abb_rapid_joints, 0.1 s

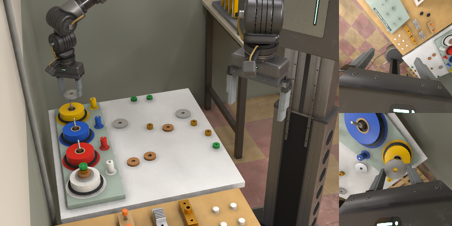R joints 75 71 -105 59 -62 11 -119, 407 -699 125, -1 1 -100, 35 -94 -1, 56. L joints 126 6 -126 73 -71 43 152, 603 142 467, 0 0 -100, 0 -100 0, 110. Torso joints 935. Base. Camera 1431 542 1041, -66 -51 -54, -60 80 -3
T_ROB_R: MoveAbsJ [74.6,70.8,-104.7,59.0,-62.4,10.6,-118.9], vmax, fine, tool0;
T_ROB_R: g_MoveTo 55.6;
T_ROB_L: MoveAbsJ [125.7,6.4,-126.2,72.9,-71.1,42.8,152.2], vmax, fine, tool0;
T_ROB_L: g_MoveTo 110.0;
Set_torso [935.1];
Set_base [0.0,0.0,0.0];

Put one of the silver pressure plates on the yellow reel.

T_ROB_R: MoveAbsJ [74.1,69.3,-105.1,56.2,-61.8,11.4,-119.8], vmax, fine, tool0;
T_ROB_R: g_MoveTo 49.5;
T_ROB_L: MoveAbsJ [125.8,6.5,-126.0,73.2,-71.1,42.7,152.4], vmax, fine, tool0;
